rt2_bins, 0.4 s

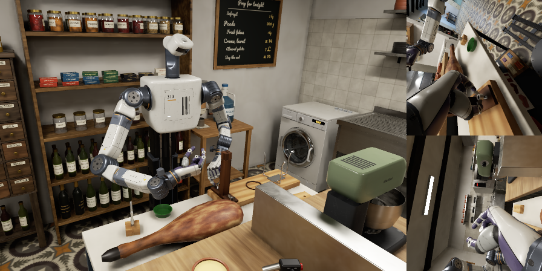R 453 -62 371, -53 60 60, 69 72 -11, 12, tips 15 27 124, 15 66 125, 6 44 74, -10 40 66, -21 39 59. L 284 153 85, 41 8 -91, -19 98 0, 21, tips 16 -22 124, 15 -71 125, 6 -45 63, -10 -43 56, -22 -42 51. Base. Camera 1429 -593 841, -82 46 -34, 49 87 3

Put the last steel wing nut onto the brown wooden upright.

0 128 128 128 128 128 128 221 128 128 128 128 128 128 128 128 128 128 128 128 128 128 128 128 129 123 127 127 125 239 128 128 128 128 128 128 128 128 128 128 128 128 128 128 128 128 128 128
